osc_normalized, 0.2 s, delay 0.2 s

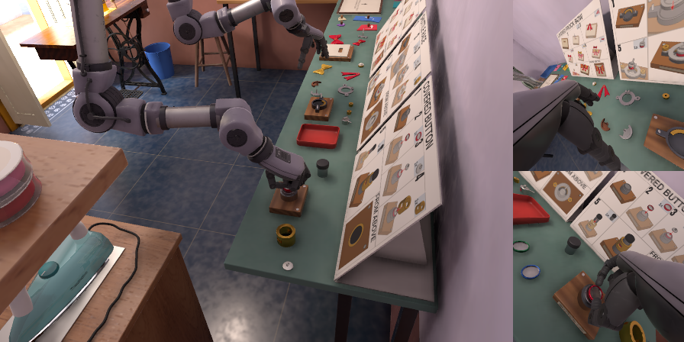R 387 -333 51, 0 0 -100, 100 0 0, 12, tips 15 26 109, 22 62 110, 5 45 63, -12 43 56, -28 40 51. L 487 212 133, 0 0 -100, -77 -64 0, 96, tips 15 12 123, 26 -105 124, 5 -106 125, -16 -106 122, -40 -102 103. Base. Camera 390 -1017 696, -9 76 -65, 99 3 -10

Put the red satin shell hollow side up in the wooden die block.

[0.000, 0.000, 0.000, 0.000, 0.000, 0.000, 1.00, -0.006, -0.017, 0.007, 0.003, 0.014, 0.004, 0.000, 0.000, 0.000, 0.000, 0.000, 0.000, 0.000, 0.000, 0.000, 0.000, 0.000, 0.000, 0.000, 0.000, 0.000, -1.00, 0.000, 0.000, 0.000, 0.000, 0.000, 0.000, 0.000, 0.000, 0.000, 0.000, 0.000, 0.000, 0.000, 0.000, 0.000, 0.000, 0.000, 0.000]
